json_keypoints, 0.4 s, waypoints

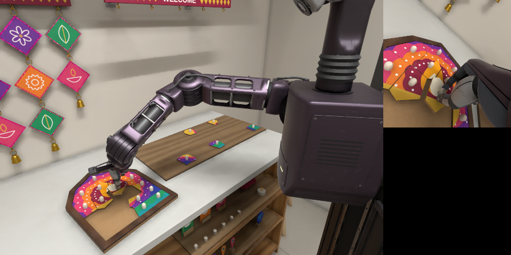R 588 -20 810, 3 -2 -100, 72 -69 3, 2, tips 13 29 105, 13 51 106, 6 36 60, -8 34 54, -18 33 48. Base. Camera 209 484 1255, 23 -89 -40, -97 -24 -3
{"arm": {"points": [585.1, -17.6, 929.6, 580.2, -12.5, 809.3, 596.2, -28.0, 810.1], "thumb": [13.1, 28.7, 104.9], "index": [12.9, 51.0, 105.7], "middle": [5.7, 36.4, 60.1], "ring": [-8.2, 33.6, 53.6], "little": [-17.7, 32.9, 48.0]}, "base": [0.0, 0.0, 0.000]}

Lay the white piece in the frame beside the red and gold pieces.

{"arm": {"points": [585.0, -19.6, 922.6, 580.5, -14.2, 802.4, 595.6, -27.6, 802.9], "thumb": [12.6, 30.2, 103.8], "index": [13.1, 49.0, 105.3], "middle": [5.6, 36.3, 59.9], "ring": [-8.2, 33.7, 54.2], "little": [-17.5, 32.9, 47.8]}}
